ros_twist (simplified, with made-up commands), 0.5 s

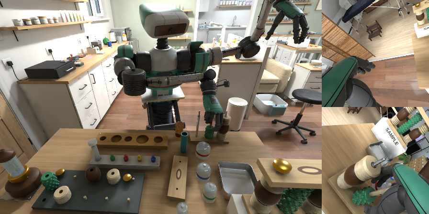R 421 154 89, 5 -15 -99, 100 8 3, 48, tips 15 15 125, 24 78 126, 6 78 126, -10 40 65, -22 39 60. L 342 448 431, 0 0 -100, -95 -30 0, 96, tips 15 12 123, 21 -106 124, 4 -106 125, -13 -107 122, -28 -104 102. Base. Camera 949 -157 530, -85 13 -51, 17 99 -2

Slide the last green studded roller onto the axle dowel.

right_twist: {linear: {x: 0.012, y: -0.050, z: 0.202}, angular: {x: 0.01, y: 0.01, z: -0.02}}
right_gripper: {position: 0.048}
right_thumb: {thumb_x: 0.000, thumb_y: 0.000, thumb_z: 0.000}
right_index: {index_x: 0.000, index_y: 0.000, index_z: 0.000}
right_middle: {middle_x: 0.000, middle_y: 0.000, middle_z: 0.000}
right_ring: {ring_x: 0.000, ring_y: 0.000, ring_z: 0.000}
right_little: {little_x: 0.000, little_y: 0.000, little_z: 0.000}
left_twist: {linear: {x: 0.000, y: 0.000, z: 0.000}, angular: {x: 0.00, y: 0.00, z: 0.00}}
left_gripper: {position: 0.096}
left_thumb: {thumb_x: 0.000, thumb_y: 0.000, thumb_z: 0.000}
left_index: {index_x: 0.000, index_y: 0.000, index_z: 0.000}
left_middle: {middle_x: 0.000, middle_y: 0.000, middle_z: 0.000}
left_ring: {ring_x: 0.000, ring_y: 0.000, ring_z: 0.000}
left_little: {little_x: 0.000, little_y: 0.000, little_z: 0.000}
cmd_vel: {linear: {x: 0.000, y: 0.000}, angular: {z: 0.000}}
